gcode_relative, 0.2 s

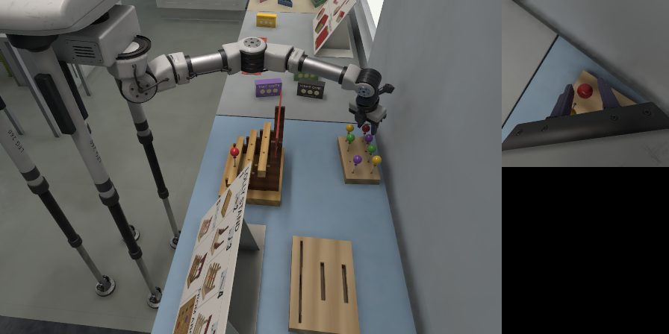R 953 178 88, 22 27 -94, 79 -61 1, 44. Base. Camera 733 -815 856, -13 69 -71, 98 18 -1

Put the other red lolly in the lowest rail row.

G91 G1 X-0.4 Y-0.2 Z-1.7
